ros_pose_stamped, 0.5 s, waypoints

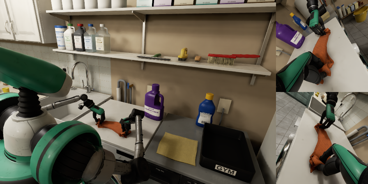R 539 -44 868, 1 3 -100, 33 94 3, 4, tips 15 32 125, 22 50 126, 6 51 126, -13 48 122, -28 49 110. L 528 187 868, 1 0 -100, -45 89 -1, 4, tips 14 -34 124, 21 -54 125, 1 -52 125, -13 -49 122, -27 -49 110. Base. Camera -155 -549 1510, 80 48 -37, 52 -85 3
right_pose: {position: {x: 0.5392, y: -0.0439, z: 0.8677}, orientation: {x: 0.166, y: 0.986, z: 0.014, w: 0.003}}
right_gripper: {position: 0.0035}
right_thumb: {thumb_x: 0.0153, thumb_y: 0.0323, thumb_z: 0.1249}
right_index: {index_x: 0.0215, index_y: 0.0501, index_z: 0.1256}
right_middle: {middle_x: 0.0064, middle_y: 0.0514, middle_z: 0.1256}
right_ring: {ring_x: -0.0134, ring_y: 0.0479, ring_z: 0.1220}
right_little: {little_x: -0.0276, little_y: 0.0492, little_z: 0.1095}
left_pose: {position: {x: 0.5285, y: 0.1874, z: 0.8676}, orientation: {x: -0.233, y: 0.972, z: -0.003, w: 0.007}}
left_gripper: {position: 0.0041}
left_thumb: {thumb_x: 0.0140, thumb_y: -0.0336, thumb_z: 0.1244}
left_index: {index_x: 0.0213, index_y: -0.0535, index_z: 0.1253}
left_middle: {middle_x: 0.0011, middle_y: -0.0518, middle_z: 0.1252}
left_ring: {ring_x: -0.0127, ring_y: -0.0489, ring_z: 0.1223}
left_little: {little_x: -0.0271, little_y: -0.0491, little_z: 0.1096}
base: {forward: 0.0000, left: 0.0000, turn_left: 0.000}

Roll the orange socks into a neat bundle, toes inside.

right_pose: {position: {x: 0.5405, y: -0.0309, z: 0.8890}, orientation: {x: 0.166, y: 0.986, z: 0.013, w: -0.001}}
right_gripper: {position: 0.0000}
right_thumb: {thumb_x: 0.0219, thumb_y: 0.0788, thumb_z: 0.0981}
right_index: {index_x: 0.0185, index_y: 0.0247, index_z: 0.1115}
right_middle: {middle_x: 0.0048, middle_y: 0.0373, middle_z: 0.1175}
right_ring: {ring_x: -0.0130, ring_y: 0.0464, ring_z: 0.1213}
right_little: {little_x: -0.0275, little_y: 0.0491, little_z: 0.1095}
left_pose: {position: {x: 0.5294, y: 0.1879, z: 0.8635}, orientation: {x: -0.230, y: 0.973, z: -0.001, w: 0.004}}
left_gripper: {position: 0.0000}
left_thumb: {thumb_x: 0.0212, thumb_y: -0.0816, thumb_z: 0.0977}
left_index: {index_x: 0.0193, index_y: -0.0285, index_z: 0.1133}
left_middle: {middle_x: 0.0051, middle_y: -0.0368, middle_z: 0.1182}
left_ring: {ring_x: -0.0129, ring_y: -0.0471, ring_z: 0.1218}
left_little: {little_x: -0.0270, little_y: -0.0491, little_z: 0.1096}
base: {forward: 0.0000, left: 0.0002, turn_left: 0.000}
